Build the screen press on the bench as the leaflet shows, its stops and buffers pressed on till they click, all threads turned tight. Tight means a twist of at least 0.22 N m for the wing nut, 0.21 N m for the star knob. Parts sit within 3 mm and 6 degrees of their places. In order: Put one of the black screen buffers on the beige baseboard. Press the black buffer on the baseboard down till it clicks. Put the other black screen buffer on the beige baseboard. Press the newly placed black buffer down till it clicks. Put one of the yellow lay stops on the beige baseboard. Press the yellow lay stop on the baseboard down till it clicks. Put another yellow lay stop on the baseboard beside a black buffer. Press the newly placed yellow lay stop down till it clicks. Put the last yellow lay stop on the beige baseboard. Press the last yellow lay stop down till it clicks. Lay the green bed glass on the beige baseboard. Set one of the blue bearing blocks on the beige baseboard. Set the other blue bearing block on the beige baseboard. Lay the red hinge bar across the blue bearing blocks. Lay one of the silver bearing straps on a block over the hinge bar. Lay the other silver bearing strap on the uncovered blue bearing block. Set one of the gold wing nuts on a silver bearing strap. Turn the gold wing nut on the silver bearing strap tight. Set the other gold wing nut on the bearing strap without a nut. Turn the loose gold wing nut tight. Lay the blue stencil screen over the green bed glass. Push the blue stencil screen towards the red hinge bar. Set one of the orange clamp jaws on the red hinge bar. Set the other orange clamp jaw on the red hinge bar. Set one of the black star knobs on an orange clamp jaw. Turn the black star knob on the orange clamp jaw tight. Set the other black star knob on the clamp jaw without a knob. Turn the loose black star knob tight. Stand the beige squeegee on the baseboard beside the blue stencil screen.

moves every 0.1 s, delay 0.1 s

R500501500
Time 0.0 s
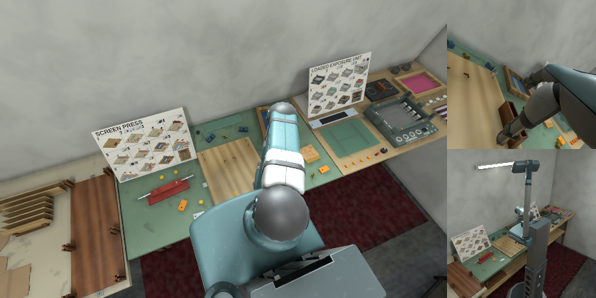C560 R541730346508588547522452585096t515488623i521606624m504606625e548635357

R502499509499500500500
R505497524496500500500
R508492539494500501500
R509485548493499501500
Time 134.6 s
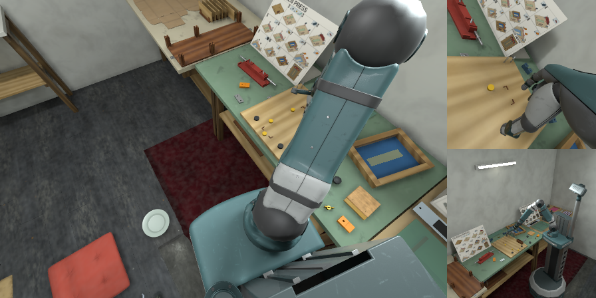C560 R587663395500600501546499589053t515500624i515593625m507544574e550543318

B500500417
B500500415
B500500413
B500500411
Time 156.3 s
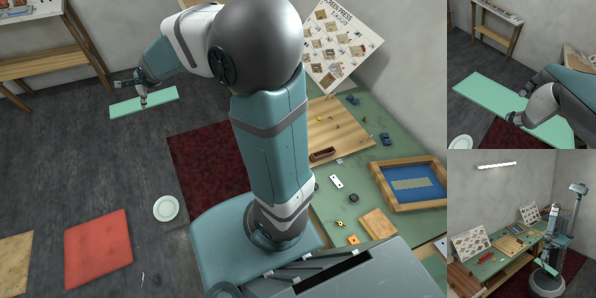C560 R431632376472595490465500594025t516519624i514573625m506544563e508535300

B532500500
B538500500
B542500499
B547500499
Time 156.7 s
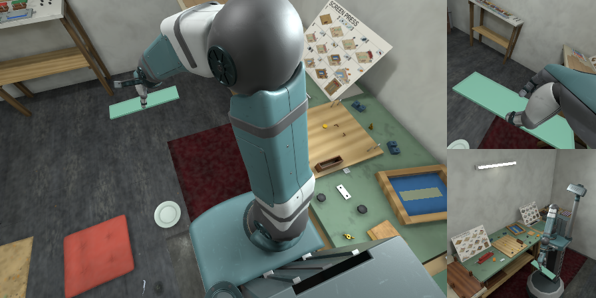C560 R431632376472595490465500594025t516519624i514573625m506544563e508535300

B552500499
B556500500
B559500499
B563500499
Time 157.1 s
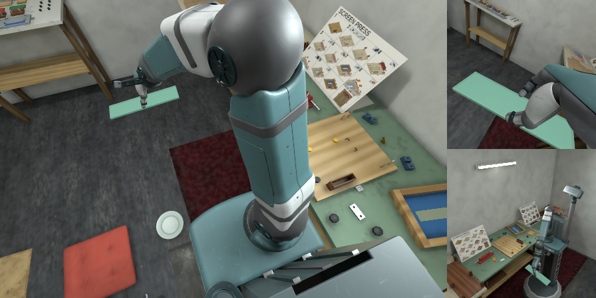C560 R431632376472595490465500594025t516519624i514573625m506544563e508535300

B567500499
B570500499
B572500499
B574500499
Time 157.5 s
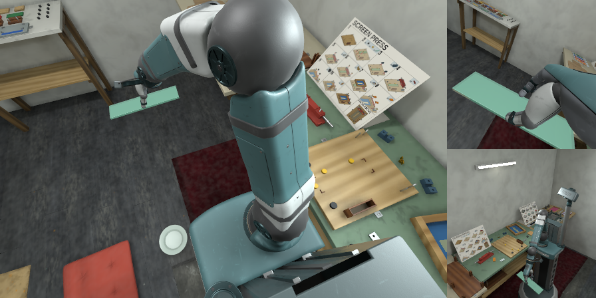C560 R431632376472595490466500594025t516519624i514573625m506544563e509535300

B575500499
B576500499
B577500499
B578500499
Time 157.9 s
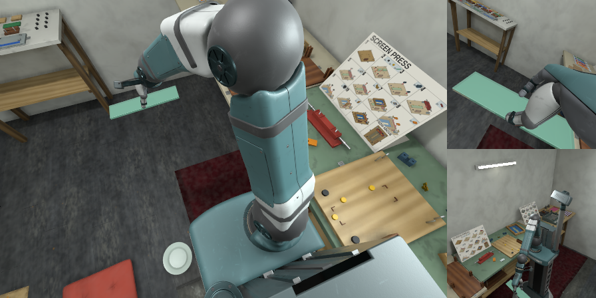C560 R431632376472595490465500594025t516519624i514573625m506544563e508535300

B577500499
B577500499
B576500499
B574500500
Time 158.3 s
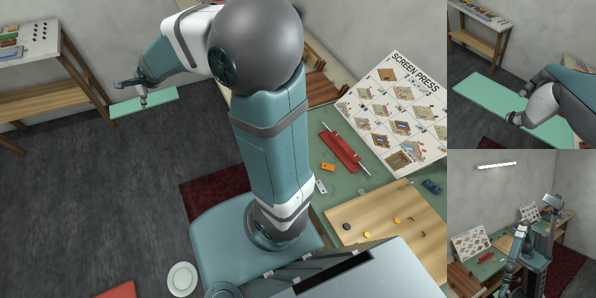C560 R431632376472595490465500594025t516519624i514573625m506544563e508535300

B572500500
B570500499
B567500499
B564500499
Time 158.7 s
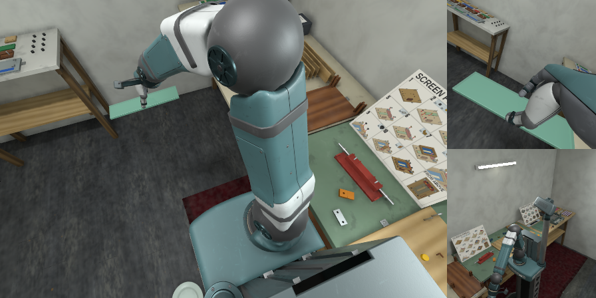C560 R431632376472595490465500594025t516519624i514573625m506544563e508535300

B560500499
B557500499
B553500500
B548500500
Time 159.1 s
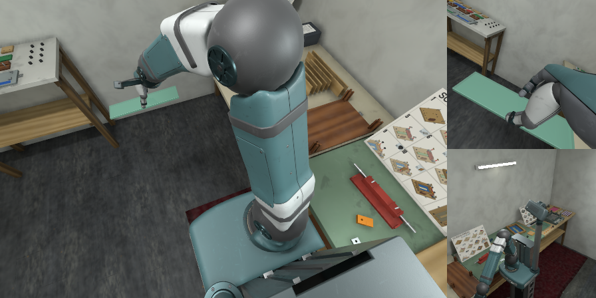C560 R431632376472595490465500594025t516519624i514573625m506544563e509535300

B543500499
B538500499
B533500500
B527500500
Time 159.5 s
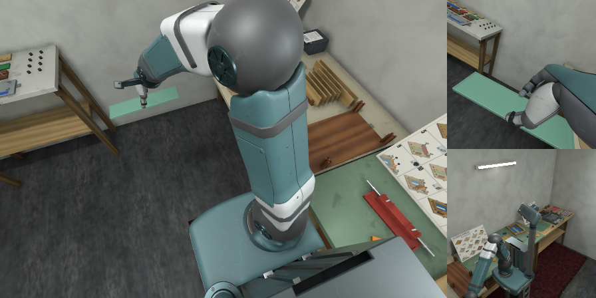C560 R431632376472595490465500594025t516519624i514573625m506544563e508535300

B522500500
B516500500
B510500500
hold
